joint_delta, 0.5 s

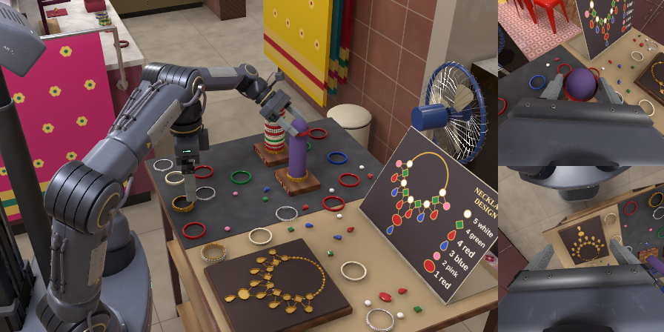R joints -35 18 24 81 -18 99 59, 309 11 402, 0 0 -100, 0 100 0, 110. L joints 35 42 -6 53 46 62 88, 641 492 219, 69 -42 -59, -53 -85 0, 69. Torso joints 523. Base. Camera 340 -945 1093, 8 82 -57, 99 -12 -2

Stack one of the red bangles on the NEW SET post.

L546593532529541427380496 B500500500
